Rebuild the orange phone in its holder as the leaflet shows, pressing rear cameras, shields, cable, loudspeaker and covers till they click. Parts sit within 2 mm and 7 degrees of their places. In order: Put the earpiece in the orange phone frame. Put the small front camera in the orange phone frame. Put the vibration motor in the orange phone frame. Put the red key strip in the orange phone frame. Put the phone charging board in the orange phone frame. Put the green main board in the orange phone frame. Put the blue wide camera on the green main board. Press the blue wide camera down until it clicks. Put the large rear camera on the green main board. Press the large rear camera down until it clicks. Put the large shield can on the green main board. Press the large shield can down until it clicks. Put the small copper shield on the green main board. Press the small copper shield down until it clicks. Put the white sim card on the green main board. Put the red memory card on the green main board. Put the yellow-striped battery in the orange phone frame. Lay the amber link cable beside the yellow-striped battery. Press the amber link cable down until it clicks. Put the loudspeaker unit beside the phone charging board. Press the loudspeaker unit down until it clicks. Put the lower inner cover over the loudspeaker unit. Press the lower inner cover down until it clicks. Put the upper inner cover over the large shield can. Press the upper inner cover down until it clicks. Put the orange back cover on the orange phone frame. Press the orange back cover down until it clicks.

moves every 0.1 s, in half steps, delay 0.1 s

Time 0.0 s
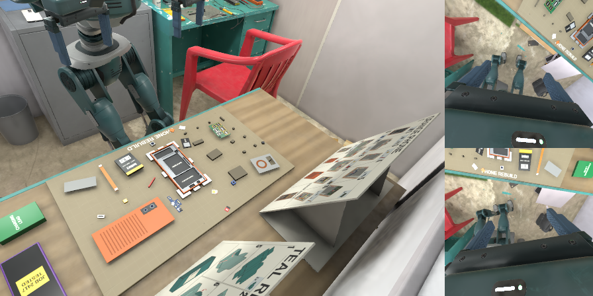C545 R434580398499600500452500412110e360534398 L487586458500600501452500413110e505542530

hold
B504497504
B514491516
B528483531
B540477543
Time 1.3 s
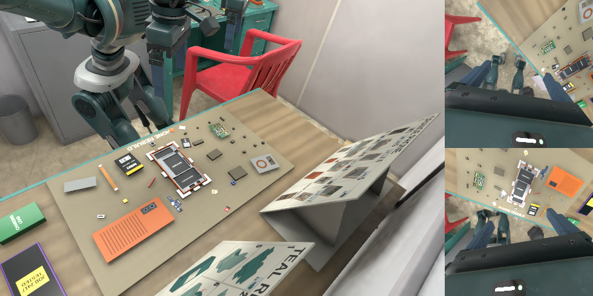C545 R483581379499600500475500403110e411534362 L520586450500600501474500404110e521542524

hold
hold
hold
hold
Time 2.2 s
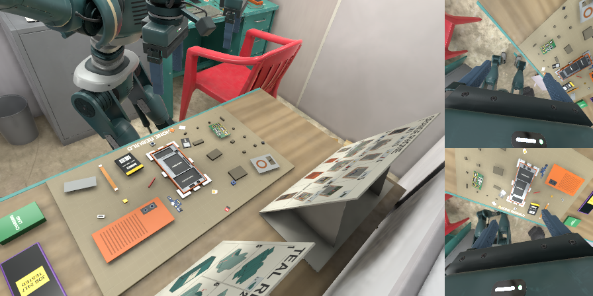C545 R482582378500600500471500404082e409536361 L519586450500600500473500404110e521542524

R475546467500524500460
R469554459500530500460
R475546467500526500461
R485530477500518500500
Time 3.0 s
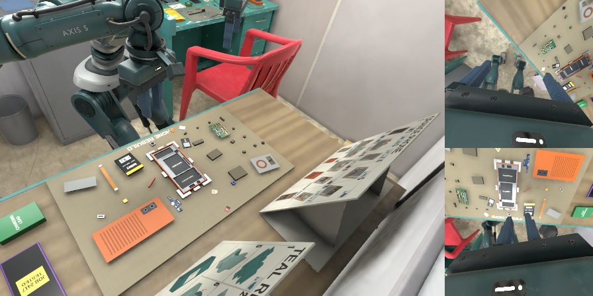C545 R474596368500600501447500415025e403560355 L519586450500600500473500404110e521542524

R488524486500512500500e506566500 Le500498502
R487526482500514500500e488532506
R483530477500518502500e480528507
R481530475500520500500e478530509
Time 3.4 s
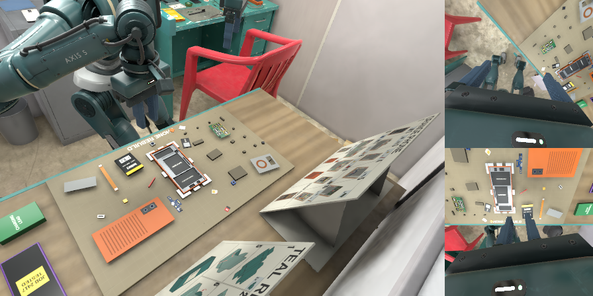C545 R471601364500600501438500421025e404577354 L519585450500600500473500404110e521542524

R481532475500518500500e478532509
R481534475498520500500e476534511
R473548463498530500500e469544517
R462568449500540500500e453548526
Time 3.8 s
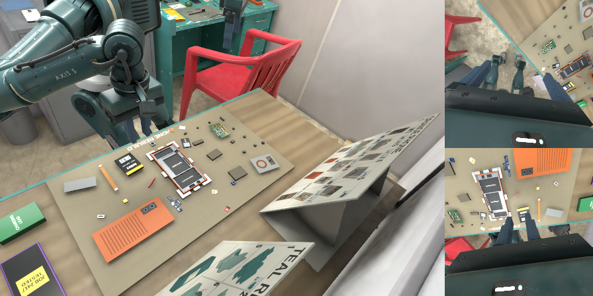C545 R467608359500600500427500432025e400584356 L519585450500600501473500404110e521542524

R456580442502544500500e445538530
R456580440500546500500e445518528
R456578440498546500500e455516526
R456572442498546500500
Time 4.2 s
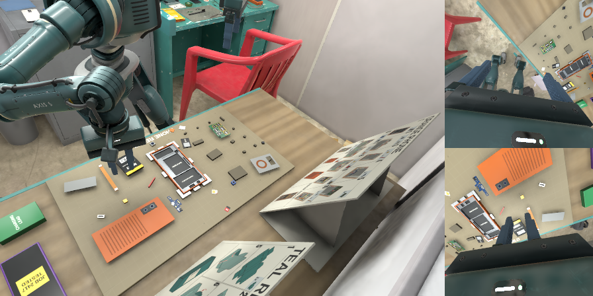C545 R457625347500600501409500459025e389592362 L519586450500600500473500404110e521542524

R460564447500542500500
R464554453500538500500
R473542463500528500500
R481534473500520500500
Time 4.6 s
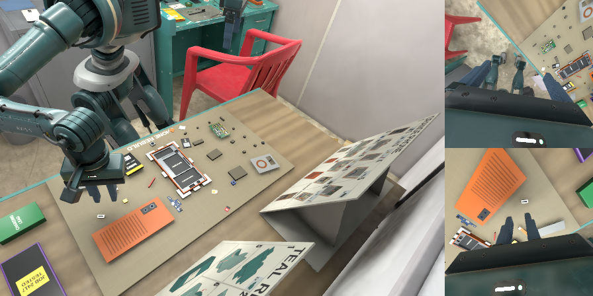C545 R449638336500600501401500488025e383597367 L519586450500600500473500404110e521542524

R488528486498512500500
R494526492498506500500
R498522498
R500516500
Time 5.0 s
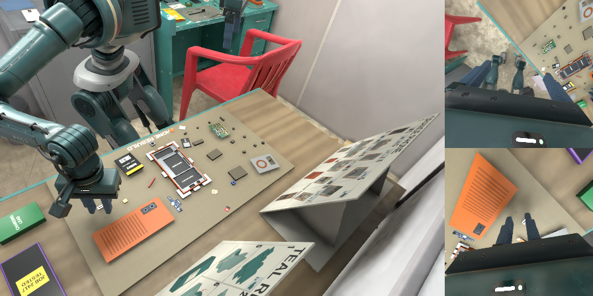C545 R446644333500600500400500496025e382599369 L519586450500600500473500404110e521542524

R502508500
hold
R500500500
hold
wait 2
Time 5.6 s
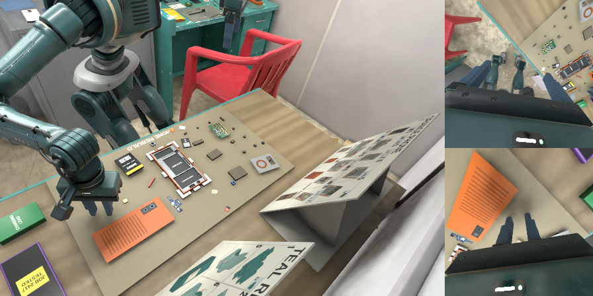C545 R446645333500600500400500495025e382599369 L519586450500600501473500404110e521542524

hold
R500494500
R500486500
R500484502500494500500
R498488506500484500500
R494492514500462500500e488492504
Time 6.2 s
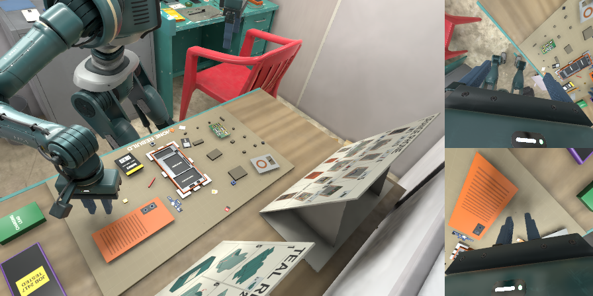C545 R446643333500600500400500494025e382599369 L519586450500600501473500404110e521542524

R487496524500442500500e482492509
R485498530500426500500e478494513
R485500530500418500500
R485502532500414502500
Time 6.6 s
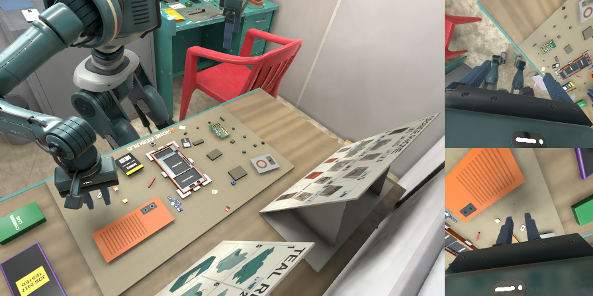C545 R444642337500600500410500457025e378598371 L519585450500600501473500404110e521542524

R483502531500416502500
R483502529500422500500
R485502526500430500500
R491506518500452500500
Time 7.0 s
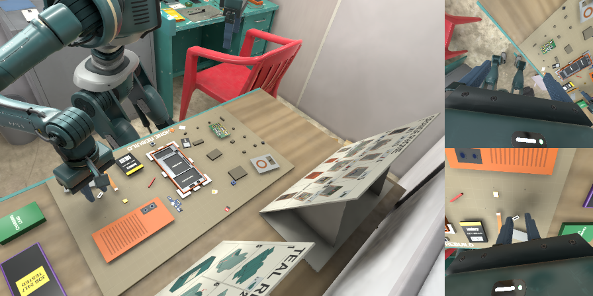C545 R440642344499600500456500410025e373597375 L519586450500600501473500404110e521542524

R496510510500474500500
R498512504500488502500e500512506
R500508500e504518504
R500504500500500500500
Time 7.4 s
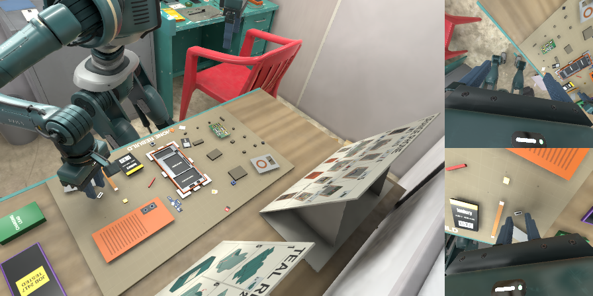C545 R439644346499600500474499404025e372598376 L519586450500600501473500404110e521542524

R500502500
hold
hold
hold
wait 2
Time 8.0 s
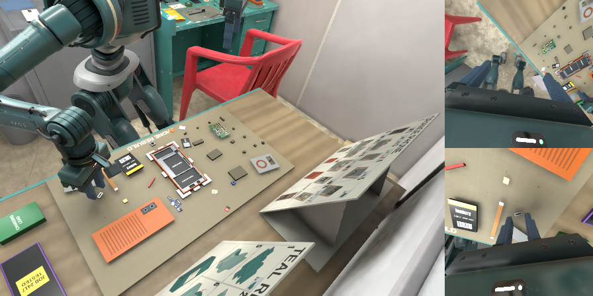C545 R439645346499600500474499404025e373600376 L519586450500600501473500404110e521542524

R500504500
R500508500
R500512500
R500514500
R500512500502502500500
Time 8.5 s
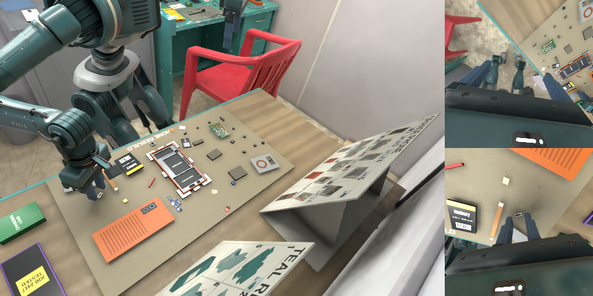C545 R440646346499600500474499404025e372600377 L519586450500600501473500404110e521542524

R500510500
hold
R500502500
hold
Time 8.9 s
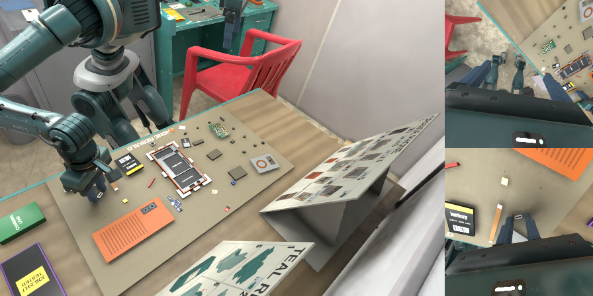C545 R440648346499600501473500404025e373600377 L519586450500600501473500404110e521542524

hold
R500500500500500502475
hold
hold
hold
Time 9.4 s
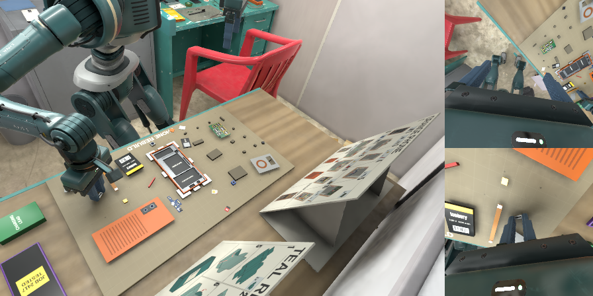C545 R440648346498600501473500404015e373600376 L519586450500600501473500404110e521542524

hold
hold
R500486500
R502472500
R506468502
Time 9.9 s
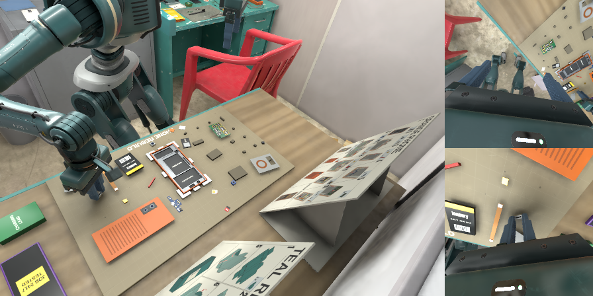C545 R440646346498600501473500404015e373600376 L519586450500600501473500404110e521542524

R518474505500504500500
R544484509500514500500
R570492514500522500500
R593496517500528500500
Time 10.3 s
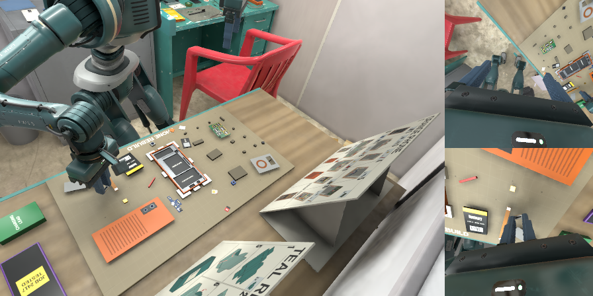C545 R446642348498600500466500406015e376599373 L519586450500600501473500404110e521542524

R607500522500532498500e578444435
R615500524500534498500
R613500524500534498500
R607498520500534500500
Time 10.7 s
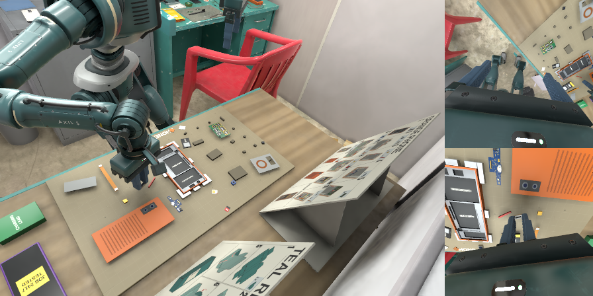C545 R472642353498600500443499418015e398580356 L519586450500600501473501404110e521542524

R599498517500532500500e629350474
R593500517500530498500e622390496
R587506521500526496500
R568508514500518496500
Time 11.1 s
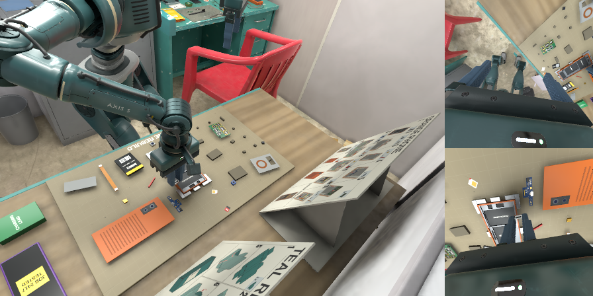C545 R489642356498600500428498430015e419558353 L519586450500600501473500404110e521542524

R540514509500510498500
R516514505
R506512502
R502508500
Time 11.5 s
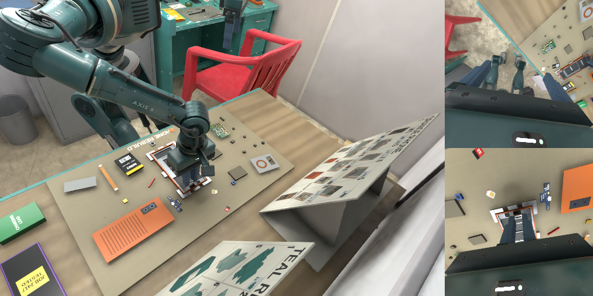C545 R497644358499600500424499435015e431554355 L519586450500600501473501404110e521542524

R500504500500502500500
hold
R500500500500500500500
hold
hold
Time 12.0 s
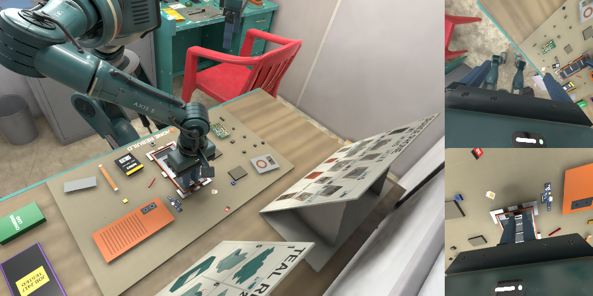C545 R497645358499600500423499436015e432554355 L519586450500600501473500404110e521542524

hold
R502500498
R504500498502500498500
R504502500
R502506500e506494502
R500508500e512488504
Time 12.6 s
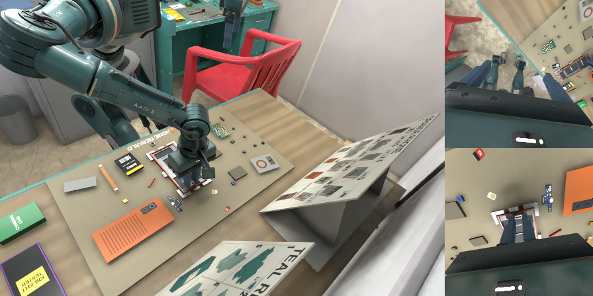C545 R498645358499600501423500436015e432554355 L519586450500600501473500404110e521542524

R500508500e510490504
R500506500
R500506500
hold
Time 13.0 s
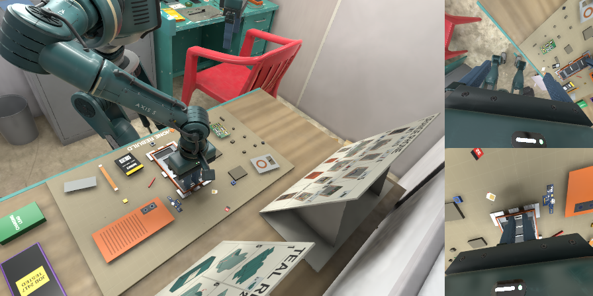C545 R498647358499600501423500436015e434552356 L519586450500600501474500404110e521542524

hold
hold
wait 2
R500500500500500500510
R500500500500500500505
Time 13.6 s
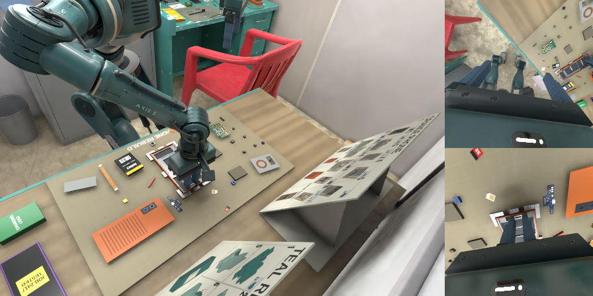C545 R498647358499600501423500436015e434552356 L519586450500600501473500404110e521542524

hold
hold
hold
hold
R500486500
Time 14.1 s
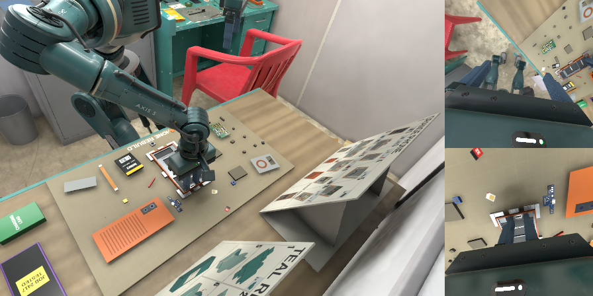C545 R498647358499600501423500436020e434552356 L519586450500600501473500404110e521542524

R498472502
R490456510500498500500
R477448519500496500500
R459446535500492500500
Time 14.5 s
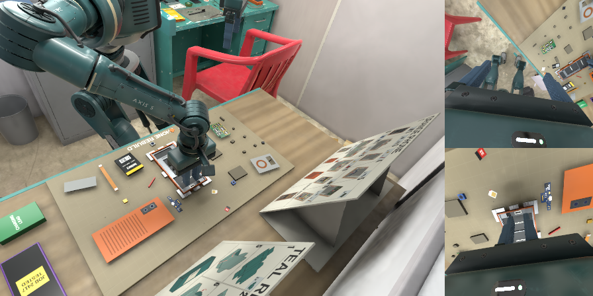C545 R497642359500600501424500435020e431551356 L519586450500600501473500404110e521542524

R446452548500490502500
R448466546500490502500
R459482537500490502500
R475494521
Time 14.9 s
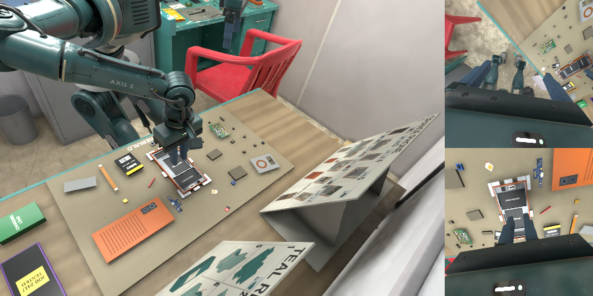C545 R488632367500600501428500431020e417553354 L519586450500600500473500404110e521542524

hold
hold
hold
hold
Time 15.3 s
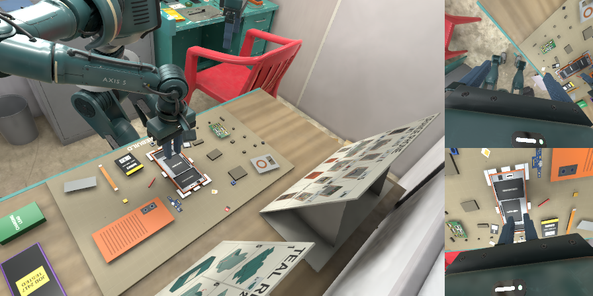C545 R484631370499600501430500429020e414556354 L519586450500600501473500404110e521542524

R500498498
R498498496500502498500
R494500494
R492502492500504500500e488506500
R492502490500504500500e492500502
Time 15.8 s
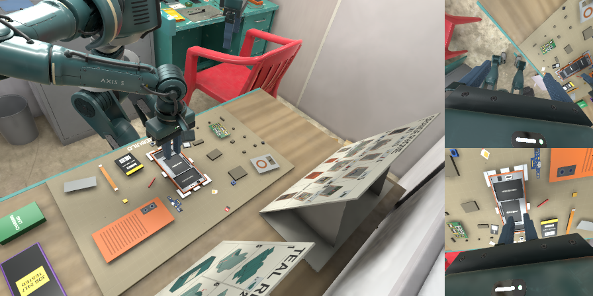C545 R484631369500600501429500429020e413558354 L519586450500600501473500404110e521542524

R490500488502506500500e488504502
R488502488502506500500e482514499
R488504490502506498500e478520499
R488506492502506498500e482518501
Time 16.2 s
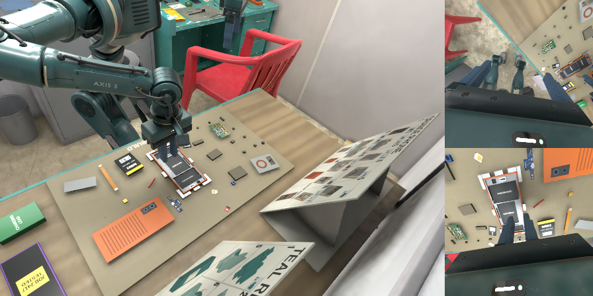C545 R482631366500600502426501433020e409560354 L519585450500600500473500404110e521542524

R490506494504506500500e484524499
R492508496506504500500e486528500
R496512500506502498500e490528500
R500514506506502498500e490532502
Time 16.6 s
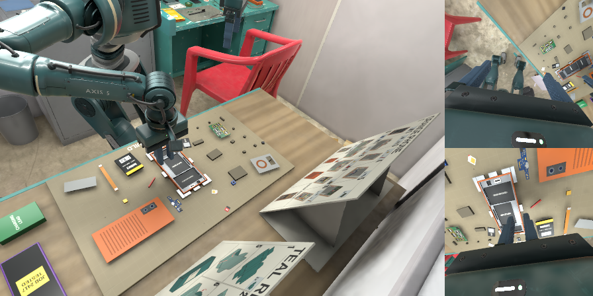C545 R480633365501600505424504435020e405566354 L519586450500600500474500404110e521541524

R502512510506500498500e496534500 Le498508498
R506512514506498498500e504536500
R513508518506496498500e510534496
R515514523506494500500e516536497
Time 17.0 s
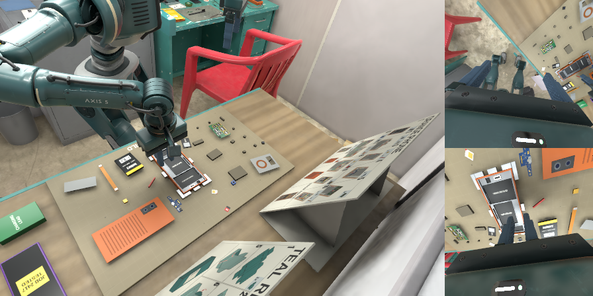C545 R481635367502600509424508435020e405571354 L519585450500600500473500404110e521542524

R521510527506492498500e520534499
R523508529504490498500e524532499
R525504529502488498500e530526499
R529500529502486500500e534520497
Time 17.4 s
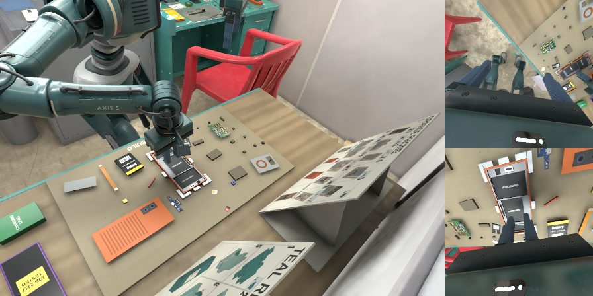C545 R484637373502599514428511432020e409578354 L519586450500600501473500404110e521542524

R531498529500486500500e538514497
R531496529498486500500e542514499
R529494527496484500500e540508499
R527492523496484500500e538500499
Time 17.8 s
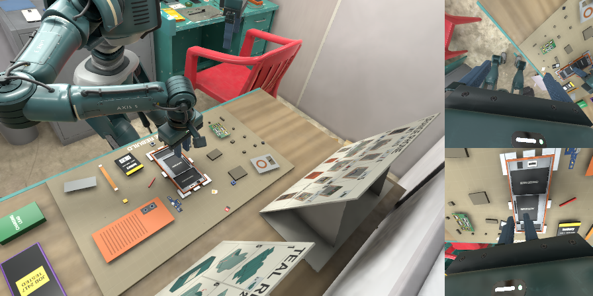C545 R491637379501599514435511425020e417582353 L519585450500600501473500404110e521542524

R525490521494486500500e536494499
R525488519494486500500e538496501
R524488515492488500500e534494501
R520488511492488500500e530488501
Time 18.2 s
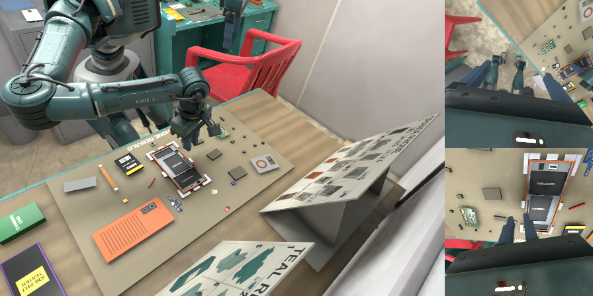C545 R497635384500600509445508417020e427581353 L519586450500600501473501404110e521542524

R516488509492490500500e526486501
R514488506494492500500e520488501
R512490504494494500500e522488503
R510490502494494500500e514488500
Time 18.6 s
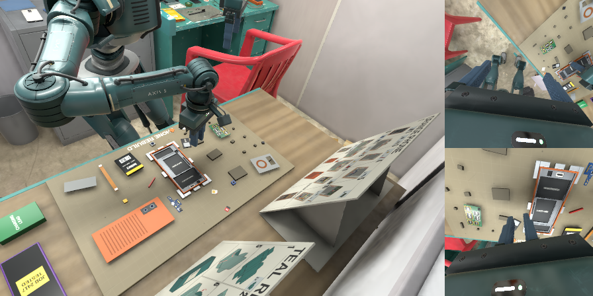C545 R500633386499600504451503413020e431579354 L519586450500600501473501404110e521542524

R506492502496496500500
R504496502498496500500
R502498502498498500500
R502500500
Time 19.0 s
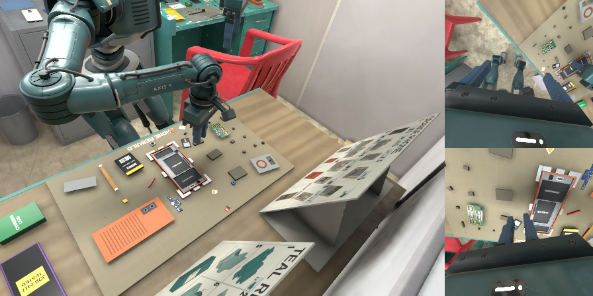C545 R502631386499600501454501411020e434578354 L519586450500600501473500404110e521542524

hold
hold
hold
R508502504500498500497
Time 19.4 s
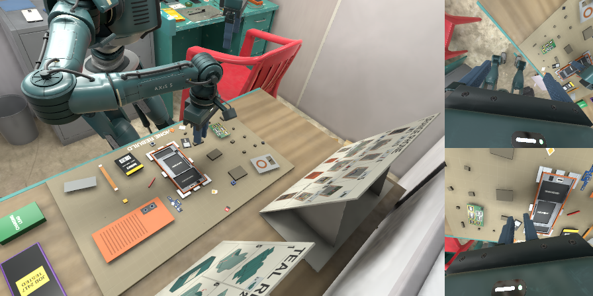C545 R502631386499600500454500411020e434578354 L519586450500600501473500404110e521542524

R524504509500494500497
R555510520500484500500
R585516531500474500500
R605520540500466500500
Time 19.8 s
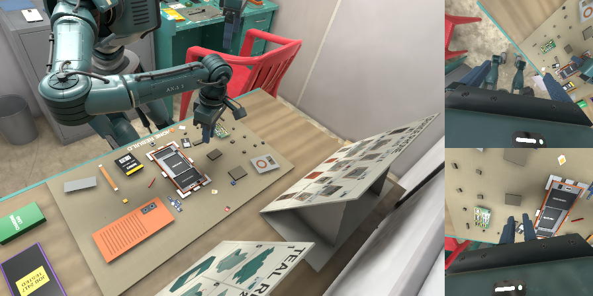C545 R510633389499600501461500408017e440579355 L519585450500600501473501404110e521542524

R615522542500464500500e610510552
R619522544500464498500e608506562
R621520544500464498500e602506571
R613520542500466498500e595508579
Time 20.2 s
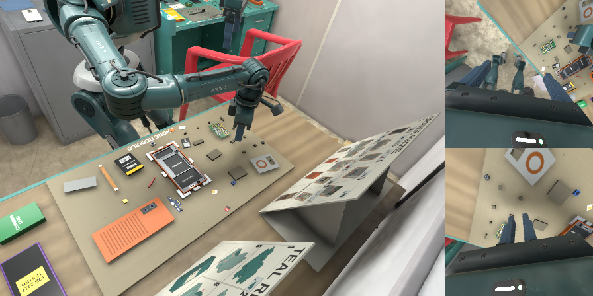C545 R534637398499600501486501401017e463582366 L519585450500600501473501404110e521542524

R599520535500468498500e583502579
R569522524498478498500
R540522513498488498500
R516520505
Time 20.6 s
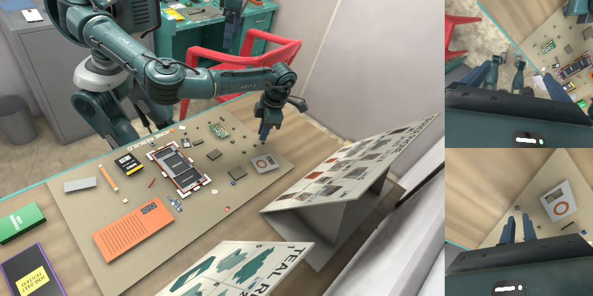C545 R552642405498600501505501400017e480583382 L519586450500600501473500404110e521542524

R504516500
R500510498500500498500
hold
hold
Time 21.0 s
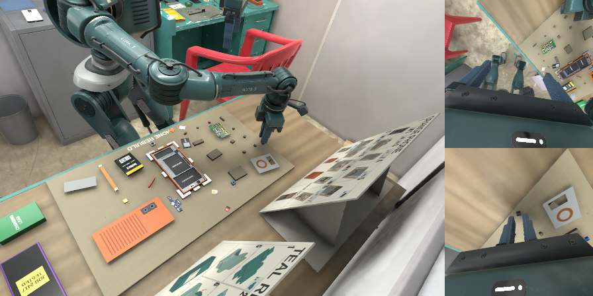C545 R553645405499600501507501400017e481584384 L519586450500600501473500404110e521542524

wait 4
R500502500
R500508500
R500514500
R500516500
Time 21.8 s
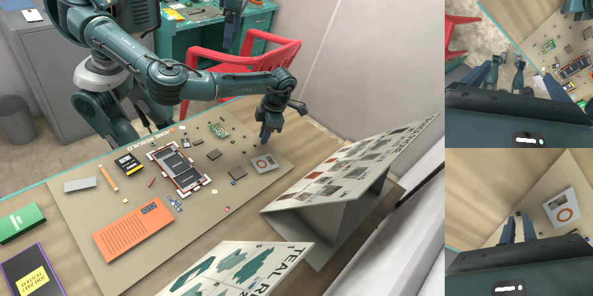C545 R553646405499600501507501400017e481585384 L519586450500600501473500404110e521542524

R500514502
R500510502500498500500
R500506500
hold
